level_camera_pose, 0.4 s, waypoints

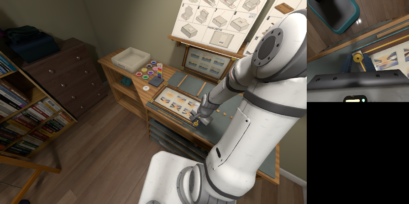R 270 639 332, 0 100 0, -59 -1 80, 31. Base. Camera 1526, 0 78 62, 100 0 0
R568660333500600500441499580031 B500500500

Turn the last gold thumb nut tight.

R568660333500600500400500498031
